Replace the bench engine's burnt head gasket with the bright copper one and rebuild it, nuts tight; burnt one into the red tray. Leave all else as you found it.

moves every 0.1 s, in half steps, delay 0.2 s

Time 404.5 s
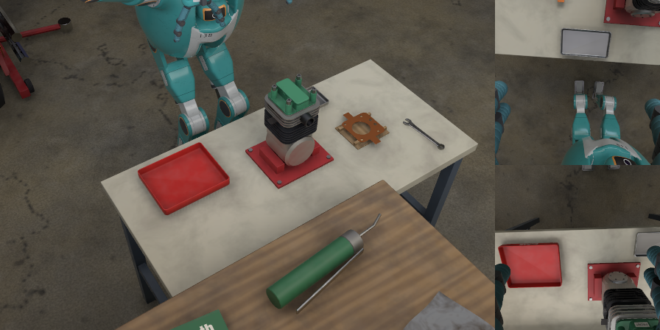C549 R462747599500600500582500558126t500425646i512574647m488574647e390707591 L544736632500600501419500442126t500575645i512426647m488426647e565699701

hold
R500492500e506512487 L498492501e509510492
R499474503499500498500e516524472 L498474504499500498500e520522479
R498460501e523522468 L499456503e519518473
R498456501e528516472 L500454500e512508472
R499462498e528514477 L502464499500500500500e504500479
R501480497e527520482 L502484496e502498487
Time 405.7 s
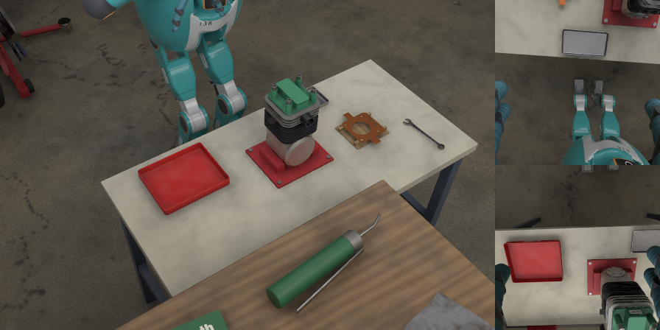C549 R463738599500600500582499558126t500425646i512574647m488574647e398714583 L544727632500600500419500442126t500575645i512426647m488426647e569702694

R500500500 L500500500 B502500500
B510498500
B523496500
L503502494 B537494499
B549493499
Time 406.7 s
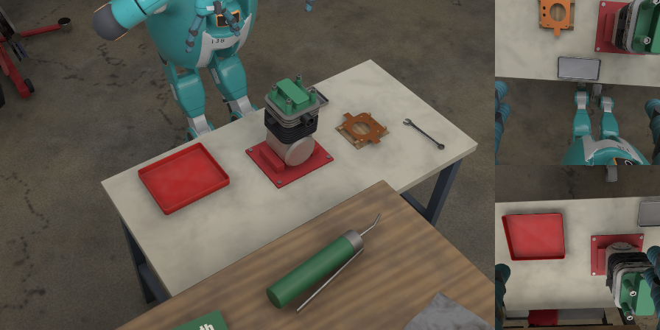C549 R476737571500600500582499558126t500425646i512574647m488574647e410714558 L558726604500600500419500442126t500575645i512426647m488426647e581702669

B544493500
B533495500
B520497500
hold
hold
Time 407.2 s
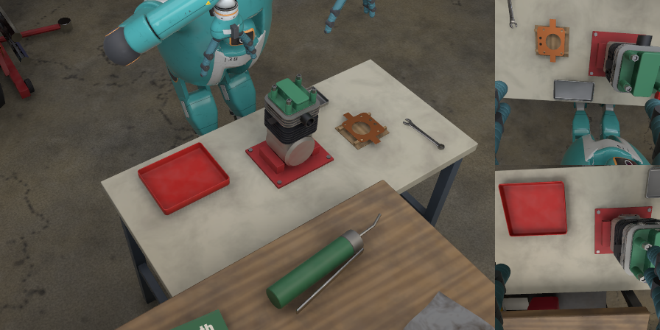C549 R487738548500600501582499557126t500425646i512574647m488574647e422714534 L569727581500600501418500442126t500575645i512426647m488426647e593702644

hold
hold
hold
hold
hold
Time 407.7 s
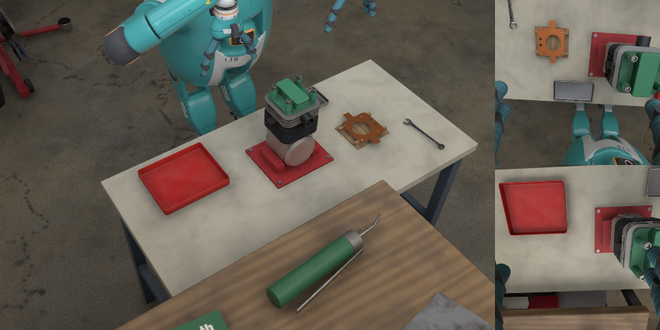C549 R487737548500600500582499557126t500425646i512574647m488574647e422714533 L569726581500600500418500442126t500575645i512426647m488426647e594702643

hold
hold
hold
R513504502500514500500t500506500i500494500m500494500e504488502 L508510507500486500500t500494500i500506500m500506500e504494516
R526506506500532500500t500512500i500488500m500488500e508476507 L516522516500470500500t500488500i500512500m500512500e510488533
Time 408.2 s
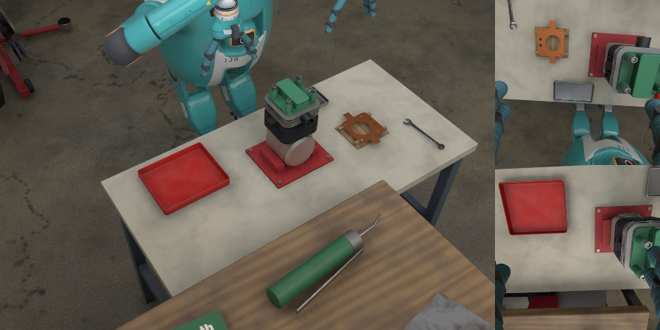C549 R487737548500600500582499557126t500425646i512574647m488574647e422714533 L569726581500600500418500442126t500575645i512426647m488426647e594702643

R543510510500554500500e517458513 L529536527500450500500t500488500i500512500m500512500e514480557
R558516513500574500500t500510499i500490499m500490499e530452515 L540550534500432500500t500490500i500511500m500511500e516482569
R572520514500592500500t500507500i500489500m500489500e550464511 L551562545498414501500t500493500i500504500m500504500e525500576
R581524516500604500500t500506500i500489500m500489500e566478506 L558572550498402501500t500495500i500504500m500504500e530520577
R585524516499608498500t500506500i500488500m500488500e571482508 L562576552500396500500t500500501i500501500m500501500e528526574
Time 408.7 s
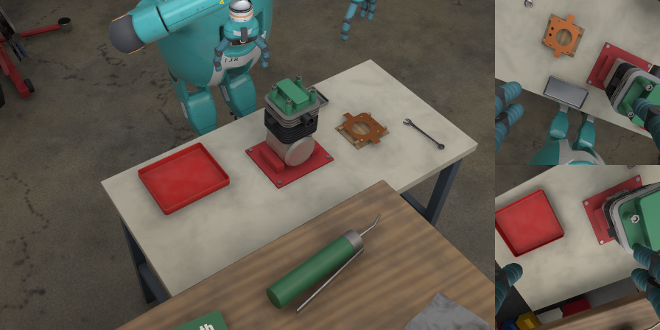C549 R497740550500600500599500515104t500439646i512560647m488560647e426706535 L576736587500600501450501413104t500561646i512440647m488440647e596699653

R585524516499610498500t500506500i500489500m500489500e571484512 L559574551501398502500t500495502i500509501m500509501e523524568
R583522517499610498500t500507500i500488500m500488500e573484516 L551564545500408500500t500499500i500503500m500503500
R583524517500610500500t500508500i500489500m500489500e571486519 L542556538500422500500
R583524517500610500500t500509500i500495500m500495500e574486524 L530538529500444500500t500489499i500508500m500508500
R585524516499610498500t500509500i500496500m500496500e576490528 L520526519500464500500t500500499i500501500m500501500
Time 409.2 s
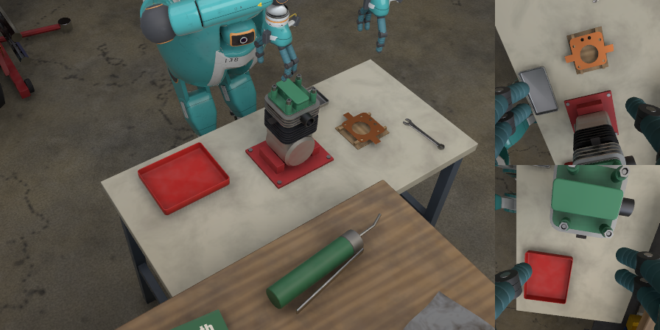C549 R520747555500600500565500424078t500448646i512543647m488543647e446701538 L591754601500600500536500407093t500556647i512446647m488446647e603704673

R583524517499610498500t500509500e573492532 L509512508500482500500t500493500i500506500m500506500
R581524516499608498500t500499500i500497500m500497500e573496534 Lt500506499i500495499m500495499
R573520516499596498500t500508499i500491499m500491499e567496536 Lt500504499
R563518513499582498500t500501500i500499500m500499500e558498533
R547512510499562498500t500511499i500494499m500494499 Li500497500m500497500
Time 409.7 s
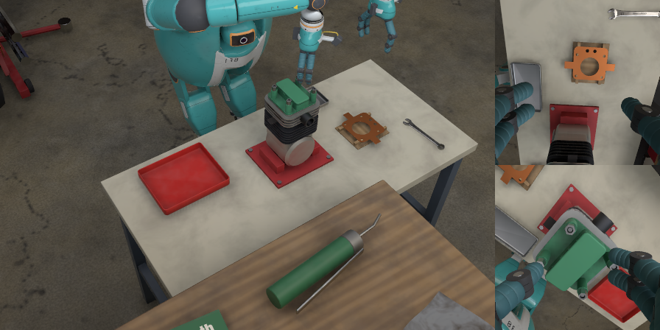C549 R542753559500600500471500404063t500457646i512537647m488537647e467699546 L595759604500600500557500418088t500553646i512449647m488449647e604707678

R529510506500540500500t500501500i500504500m500504500
R513506502500520500500
hold
R500500500
L500500500
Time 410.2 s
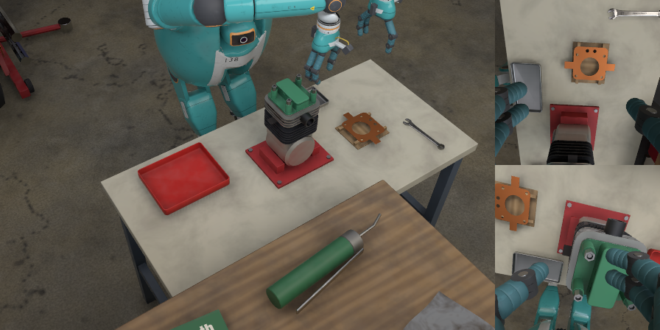C549 R551756561500600500435500424056t500463645i512536646m488536646e477699553 L595759604500600500557500418095t500556645i512444647m488444647e604706678

hold
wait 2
R492516498500512500500t500508500i500492500m500492500
R484532496500526500500t500512500i500488500m500488500
R481542495500532500500t500512500i500488500m500488500
R483540494500530500500t500512500i500488500m500488500
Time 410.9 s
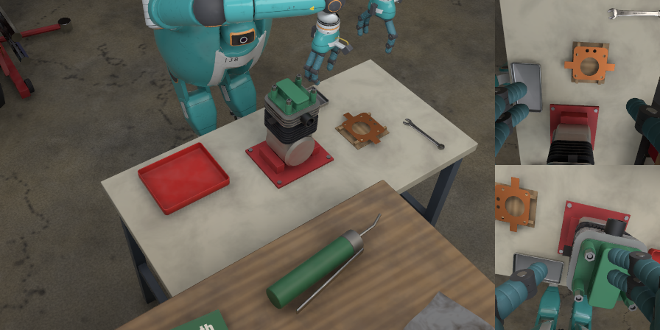C549 R550758561500600500431500428051t500465646i512534646m488534646e475700551 L595759604500600500557500418095t500556645i512444647m488444647e604706678

R488534495500520500500t500502500i500499500m500499500
R495526499500510500500t500510497i500492498m500493498
R498522501t500505500i500495500m500495500
R500520500t500504500i500496500m500496500
Ri500498501m500497501
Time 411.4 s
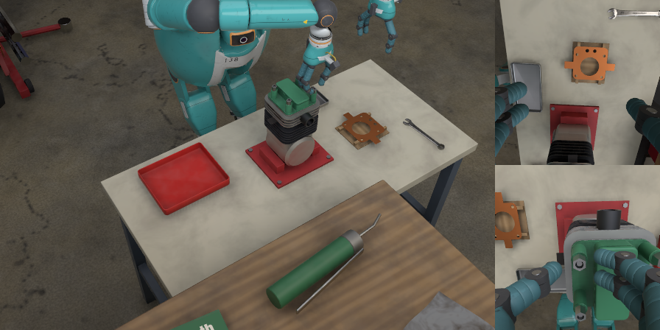C549 R547767559500600500419500442029t500477645i512523646m488523646e473701549 L594759604500600500557500418095t500556645i512444647m488444647e604706678

Rt500506498i500496499m500496499
R500500500t500514495i500490497m500490497
Rt500502500i500499500m500499500
Rt500499502i500499501m500499501
Rt500493503i500499502m500499502
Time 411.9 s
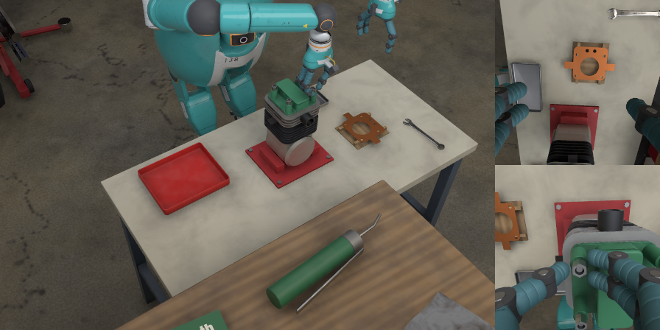C549 R547769559500600500419500442012t500486643i512515645m488515645e474703548 L594759604500600500557500418095t500556645i512444647m488444647e604706678

R502500499
Ri500496500m500496500
Rt500499500i500495500m500495500
Ri500495500m500499500
Ri500495500
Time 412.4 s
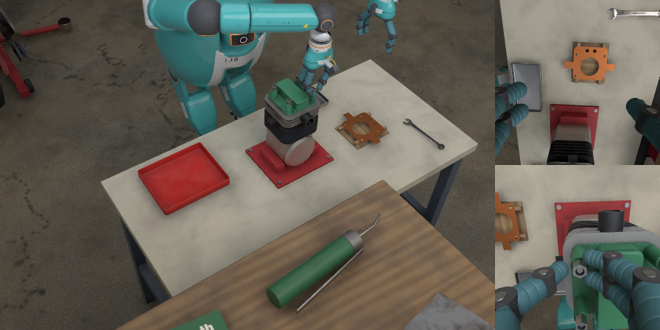C549 R547769559500600500419500442013t500482646i512512647m488513647e474703548 L594759604500600500557500418095t500556645i512444647m488444647e604706678

Ri500495500m500501500
Rt500502499i500499499m500497499
Rt500506498i500497498m500494498
Rt500511496i500494496m500490496
Rt500512496i500492496m500489496
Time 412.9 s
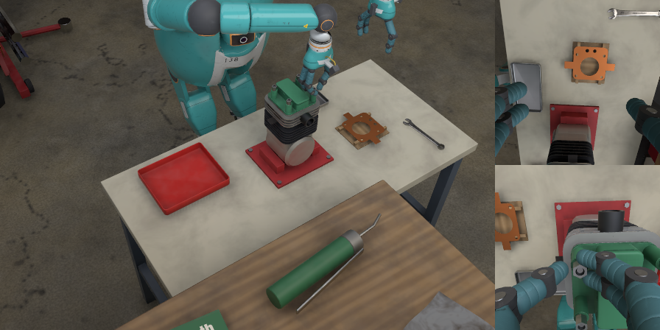C549 R547769559500600500419500442009t500483645i512507647m488512647e474703548 L594759604500600500557500418095t500556645i512444647m488444647e604706678

R501500502m500490496
Ri500493498m500489496
Rt500506498i500495499
Rt500507497i500494498
Rt500508496m500488495
Rt500509496i500493497m500487495
hold
R501500502502490499500e497494502
R501500502502472499500
R501500502499434498500
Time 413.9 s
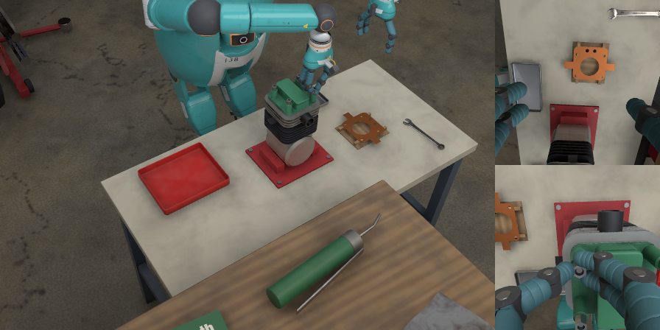C549 R547769559500600500419500441001t500489644i512504645m488510647e474702548 L594759604500600500557500418095t500556645i512444647m488444647e604706678

R501500502499400498500
R500500500502382499500m500489495
R499500498502378499500i500496498e497520488
R499500498499378498500t500508497i500495498
R499500498499378498500m500490496
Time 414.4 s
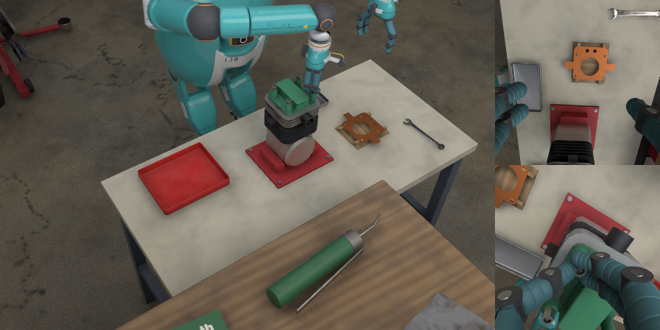C549 R547769560500600500472500404000t500490643i512501644m488510647e474706546 L594759604500600500557500418095t500556645i512444647m488444647e604706678

R501500495502374496500m500489495e495522487
R502502492505374493500
R500500493503376494500t500508497i500499500
R501500495502376496500e491516489
R503502494501376497500
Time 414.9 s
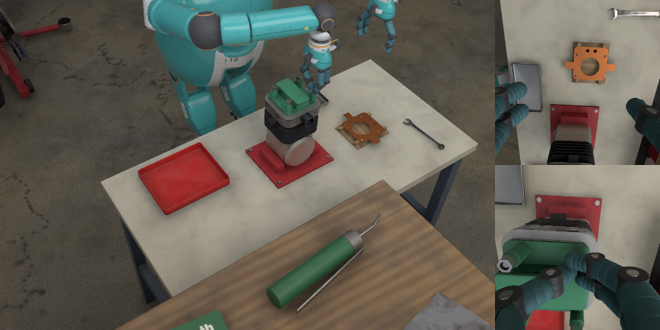C549 R546769560498600500573501431000t500491643i512496642m488505646e474711544 L594759604500600500557500418095t500556645i512444647m488444647e604707678

R504502495501378497500
R504502495502378499500e501518495
R505502497500380500500
R505502497500380500500
R504504500500378500500e506514499
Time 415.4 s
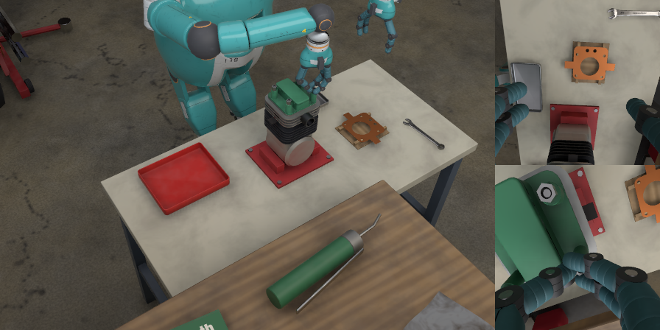C549 R546769559500600500593500536000t500490644i512495642m488505646e473716542 L594759604500600500557500418095t500556645i512444647m488444647e604707678

R504502500500378500500
R504502500500378500500
R504504502500378500500
R502502503500378500500e503514498
R501502502500380500500
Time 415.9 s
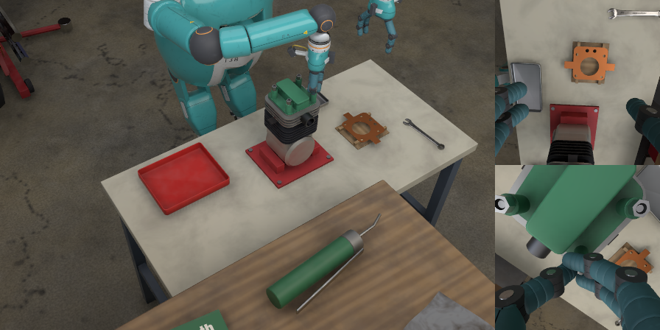C549 R547769558500600500509500600000t500491644i512495642m488505646e474720541 L594759604500600500557500418095t500556645i512444647m488444647e604706678

R501502502500380500500e504508500
R499502503500380500500
R498504501500388500500m500491496
R497504499498428501500
R496504498498472501500
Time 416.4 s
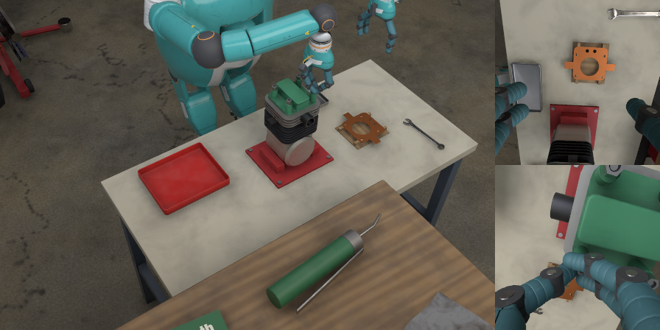C549 R548769559501600500410501543000t500491644i512495642m488505646e476724541 L595759604500600500557500418095t500556645i512444647m488444647e604707678

hold
hold
R496496498
R498488497
R499482498
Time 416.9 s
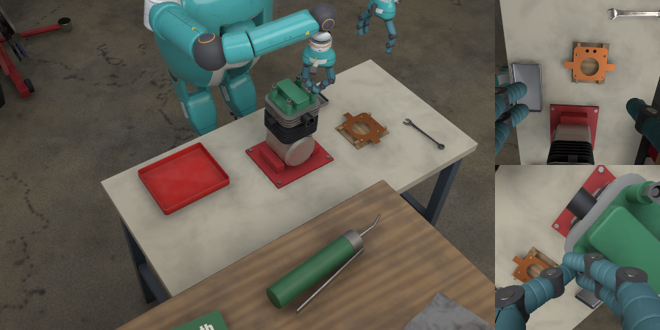C549 R548769560501600500402501522000t500491644i512495642m488505646e476724541 L595759604500600500557500418095t500556645i512444647m488444647e604707678

R499478498t500509496i500499500
R500482500t500506497i500499500m500495498e503486505
R501484502t500507497i500498500e500484504
R501490502m500495498
hold
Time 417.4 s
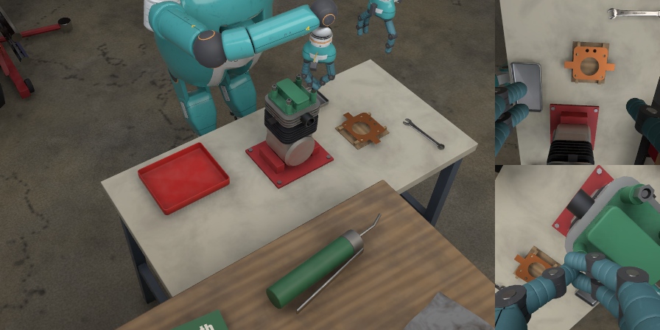C549 R548765559501600500403501522000t500493643i512496643m488501644e476722542 L594759604500600500557500418095t500556645i512444647m488444647e604707678

Rt500508496m500494498
Rt500507496i500499499m500495498
Rt500500499i500507502m500503500
Rt500489501i500520504m500515502
Rt500483502i500519503m500519502
Ri500522503m500518502
hold
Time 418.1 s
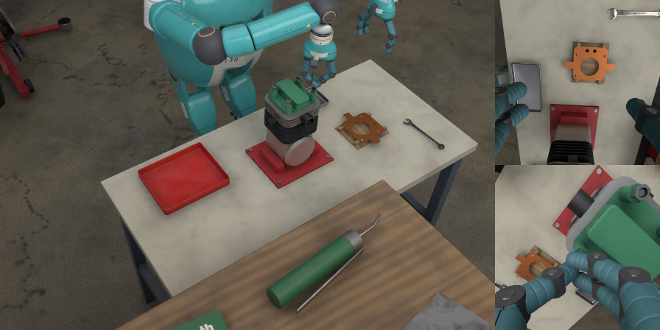C549 R548764560500600500403501523000t500491643i512500644m488504645e476720542 L594759604500600500557500418095t500556645i512444647m488444647e604707678

hold
Rt500499500i500503500
hold
Rt500501500
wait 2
R500500500500514500500t500505500i500496500m500496500
R500500500500534500500t500503499i500498499m500497499
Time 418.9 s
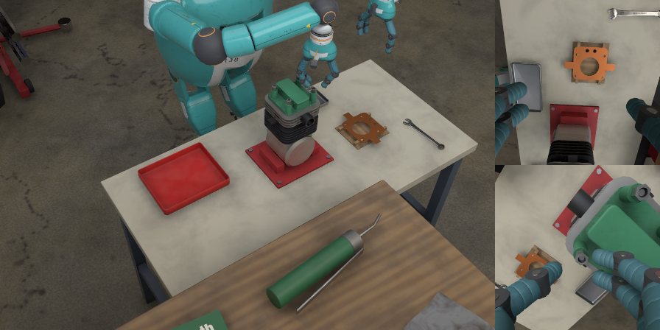C549 R548764560500600500403500523028t500477645i512522646m488522647e476720542 L594759604500600500557500418095t500556645i512444647m488444647e604707678

R500500500500558500500t500503500i500498500m500497500
R500500500500578500500t500503499i500498499m500497499
R500500500500596500500t500507498i500495499m500494498e497488502
R500500500500608500500t500501500i500500501m500499500
R497500499500612500500t500504499i500497500m500497499
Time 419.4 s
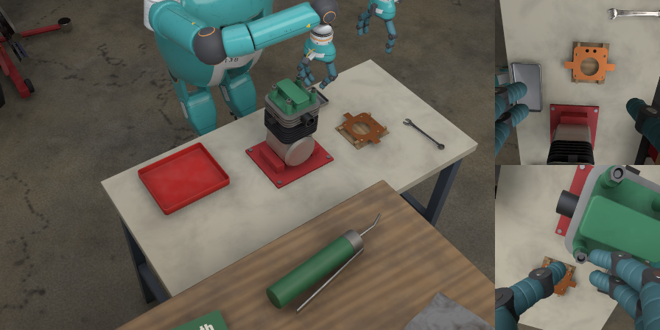C549 R548764560500600500419500559021t500481645i512519646m488518646e476720542 L594759604500600500557500418095t500556645i512444647m488444647e604707678

R497502499500614500500t500497501i500501501m500502501e497484502
R500502500500614500500
R500500500500614500500t500497501m500502501
R500500500500614500500e495486503
R500502500500614500500
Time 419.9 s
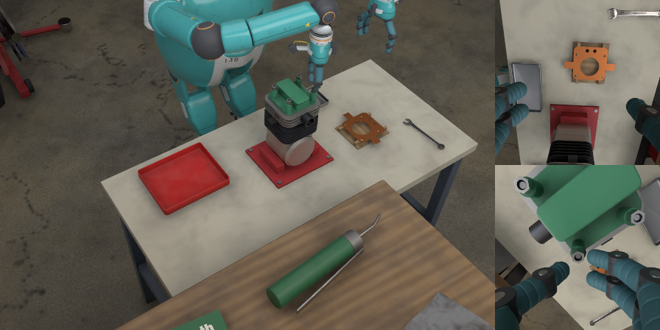C549 R547764560500600500518500598017t500482645i512517646m488517646e475716543 L594759604500600500557500418095t500556645i512444647m488444647e604707678

R498502501500614500500
R500502500500614500500e495486503
R500500500500614500500
R500500500500616500500
R500500500499614498500e494478506
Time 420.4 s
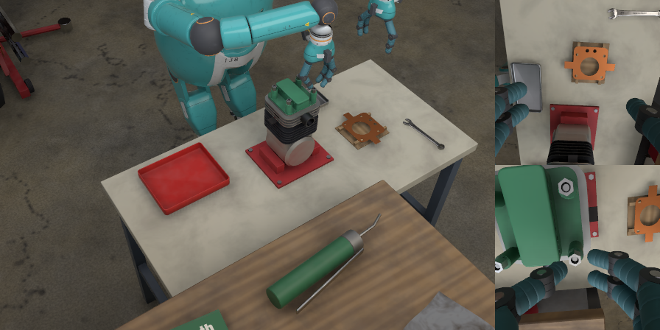C549 R547764559500600500594500533019t500482645i512518646m488517646e475712544 L594759604500600500557500418095t500556645i512444647m488444647e604707678

R498502501500614500500
R498500501500614500500
R500502500500614500500e499484505
R500502500500614500500
R500502500500614500500e496478509 Le498498501
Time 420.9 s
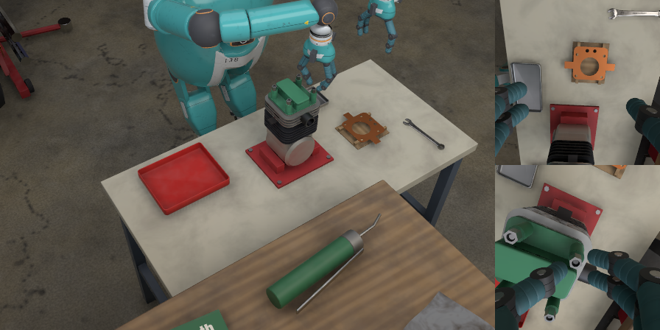C549 R547764560500600500582500442019t500482645i512518646m488517646e474709545 L594759604500600500557500418095t500556645i512444647m488444647e604707678

R500504500500614500500
R500500500500614500500
R500498500500612500500e497478511
R498504501500608500500
R499504503500596500500
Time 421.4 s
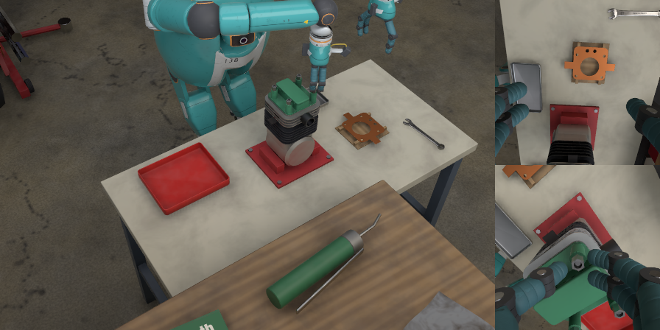C549 R547765559500600500480500402019t500482645i512518646m488517646e473703548 L595759604500600500557500418095t500556645i512444647m488444647e604706678

R500506500500580500500e499484510
R500506500500554500500
R500510500500530500500
R500516500500514500500
R500518500
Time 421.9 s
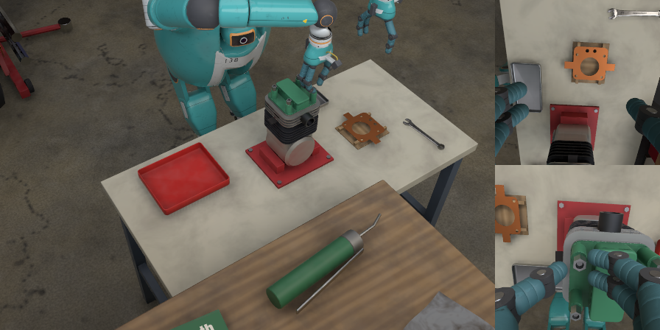C549 R547766560500600500422500437019t500482645i512518646m488517646e473699550 L595759604500600500557500418095t500556645i512444647m488444647e604706678

R500512500
hold
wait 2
Rt500504500i500495500m500496500
hold
Rm500495500
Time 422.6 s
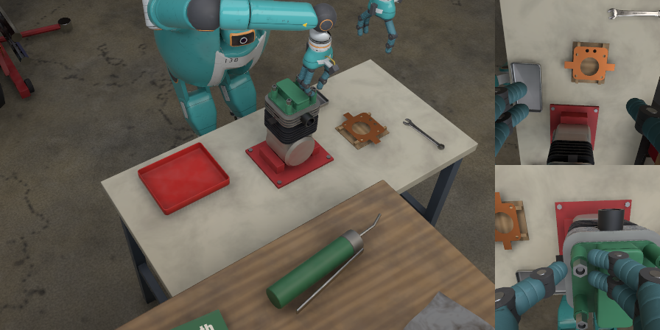C549 R547769560500600500418500442019t500482645i512518646m488517646e473700549 L594759604500600500557500418095t500556645i512444647m488444647e604706678

Rt500504500i500495500m500495500
Rt500504500i500495500m500495500
Rm500495500
Rt500504500i500495500m500495500
Rt500499500i500495500m500495500
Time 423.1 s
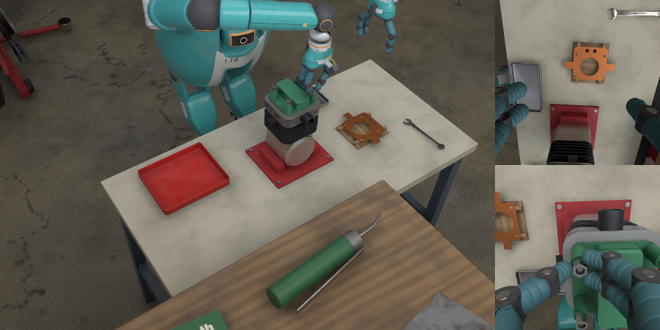C549 R547769560500600500418500442006t500488645i512510647m488511647e473700549 L594759604500600500557500418095t500556645i512444647m488444647e604706678

Rt500501500i500499500m500499500
R502502499t500505498i500496498m500495498
Rt500511495i500493496m500493496
Rt500513494i500491495m500489495
Rt500510495i500494497m500490495
Rt500511495i500494497m500489495
Rt500512495i500493498m500488495
hold
R500500500500494500500m500487495
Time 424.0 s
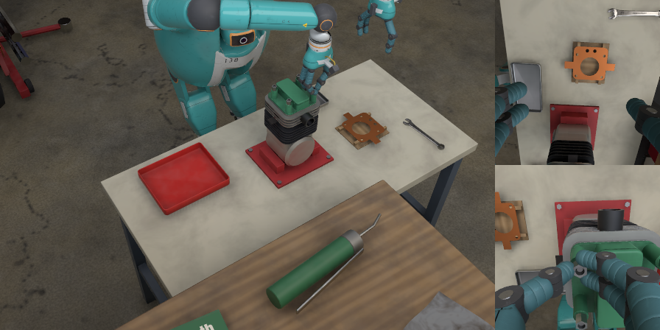C549 R547769559500600500418500442002t500489645i512507646m488510647e474700549 L594759604500600500557500418095t500556645i512444647m488444647e604706678

R500500500499482498500
R500500500499454498500
R499500498500416500500e498516489
R497500499500390500500
R499500498500380500500i500493497m500491496e497522486
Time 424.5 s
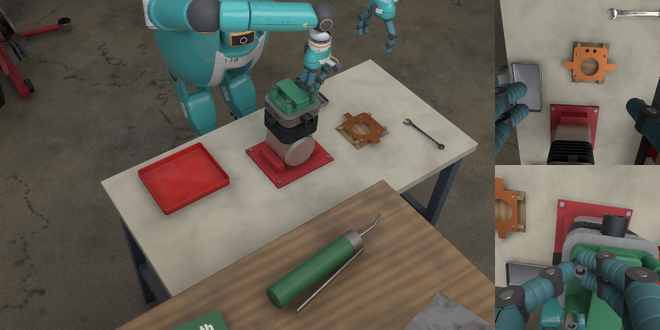C549 R547769560500600500435500424000t500490645i512507646m488507646e473701549 L594759604500600500557500418095t500556645i512444647m488444647e604706678

R499500498500380500500
R498500497500380500500e498518489
R498500497500380500500
R498500497500380500500
R500500496500380500500e499518491
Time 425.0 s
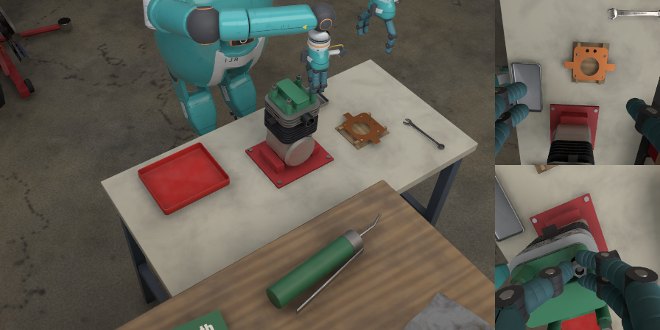C549 R546769560500600500538500408000t500489645i512506646m488507646e473707545 L594759604500600500557500418095t500556645i512444647m488444647e604706678

R500500496500380500500
R500500496500380500500
R501500495500380500500e500520493
R501500495500380500500
R501500495500380500500e502514496
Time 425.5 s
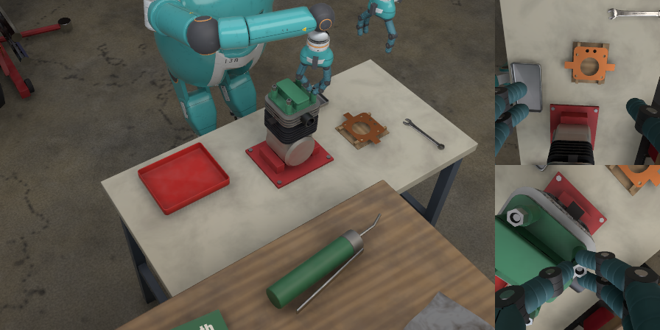C549 R546769560500600500600500493000t500489645i512506646m488507646e473713543 L594759604500600500557500418095t500556645i512444647m488444647e604707678

R501502495500380500500
R504500495500380500500
R502500496500380500500e506514499
R503500498500380500500
R503502498499380498500e503512498
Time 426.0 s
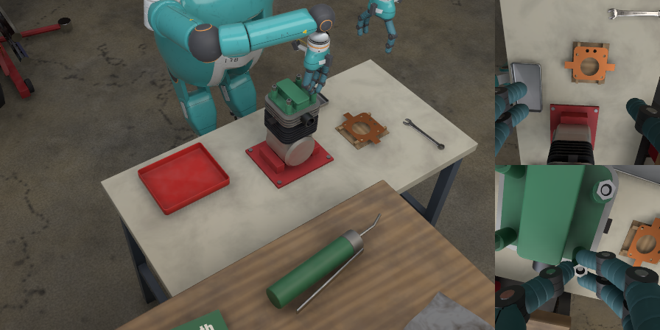C549 R546769559500600501541499591000t500490645i512507646m488507646e474718541 L594759604500600500557500418095t500556645i512444647m488444647e604706678

R503502498500380500500
R502500499500378500500e504510500
R502500499500380500500
R502502499499380498500
R500502500499380498500e501510497
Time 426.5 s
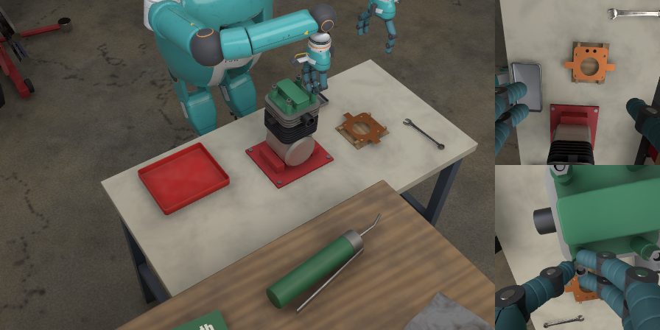C549 R547769559500600501437500577000t500490645i512507646m488507646e475721541 L595759604500600500557500418095t500556645i512444647m488444647e604706678

R500500500500406500500
R499500498498452501500
hold
R498502497500500500500
hold
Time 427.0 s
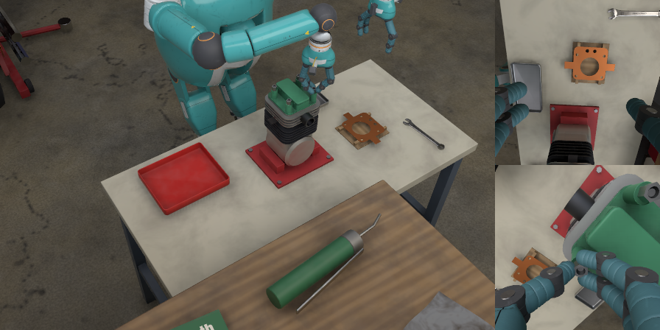C549 R547769559500600500403500522000t500490645i512507646m488507646e475723541 L595759604500600500557500418095t500556645i512444647m488444647e604706678

Rt500506497i500496498m500495498
Rt500499500i500500501m500499500
R499502498500504500500t500498500i500502500m500502500
R499502498500508500500t500498500i500503500m500503500
R500502496500532500500t500497500i500504500m500504500
R498500497500576500500t500494500i500508500m500508500
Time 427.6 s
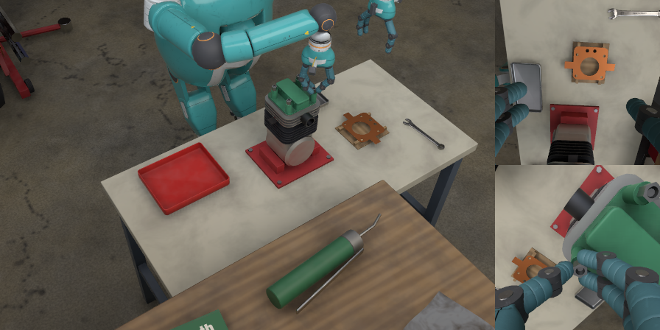C549 R547769559500600500403500525004t500488645i512508647m488509646e475723541 L594759604500600500557500418095t500556645i512444647m488444647e604706678

R498500497500606500500t500495500i500507500m500508500e496488500
R499500498500616500500t500498500i500505500m500507500
R500500500500618500500i500502500m500502500e498482504
R498500501500618500500
R498498501500618500500m500498500
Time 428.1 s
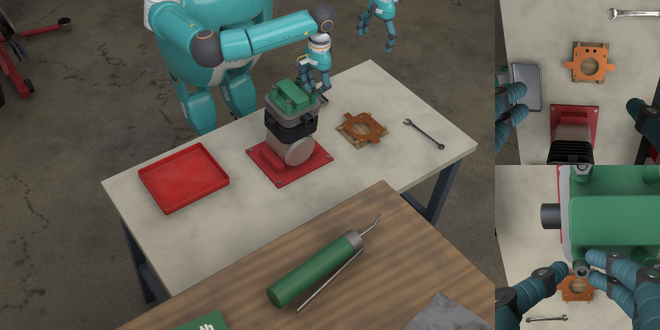C549 R547769559501600500459500591017t500483645i512516647m488518647e474721541 L594759604500600500557500418095t500556645i512444647m488444647e604706678

R498502501501616502500e497488502
R498500501500616500500
R498500501500618500500
R498498501500618500500e495484503
R498500501500618500500
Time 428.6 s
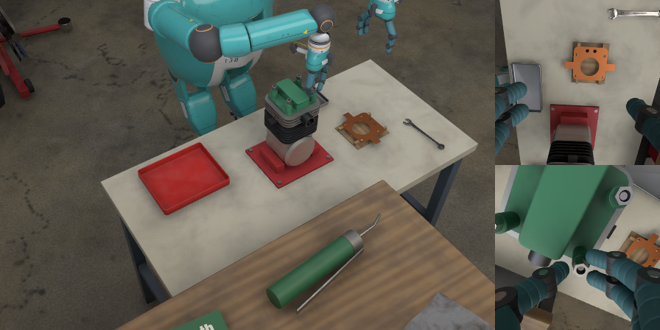C549 R546769559500600500552500585015t500483645i512516647m488516647e474718541 L595759604500600500557500418095t500556645i512444647m488444647e604706678

R499500503500618500500e496482505
R499500503500618500500
R501498502500616500500e498476508
R501502502500616500500
R501500502500618500500
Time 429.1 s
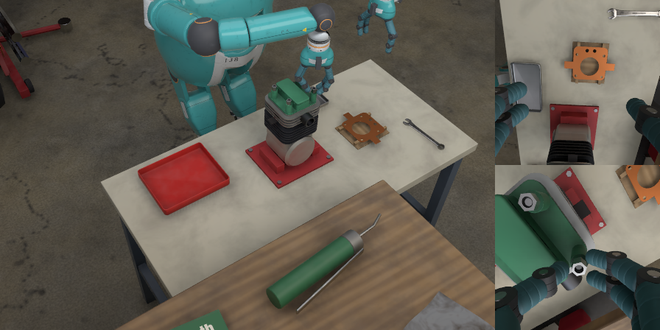C549 R546769559500600500600500493015t500483645i512516647m488516647e473713543 L594759604500600500557500418095t500556645i512444647m488444647e604706678

R501500502500618500500
R501500502500618500500e500478507
R501500502500616500500
R503500501500616500500
R503500501500618500500e501476513
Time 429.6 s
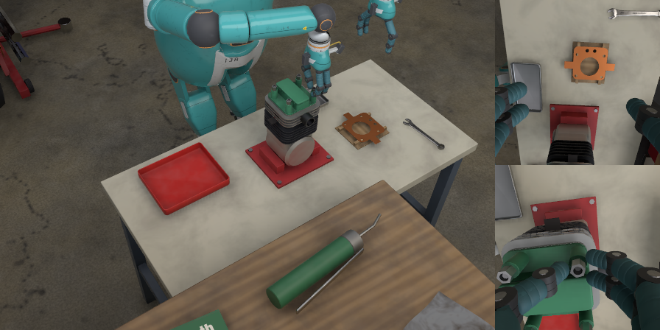C549 R546769559500600500541500409015t500483645i512516647m488516647e473709545 L594759604500600500557500418095t500556645i512444647m488444647e604706678

R503500501500618500500t500504500i500495500m500495500 Le503508498
R503498501500618500500
R502502499500592500500t500504500i500495500m500495500
R500500500500544500500t500504500i500495500m500495500
R500500500500506500500t500504500i500495500m500499500
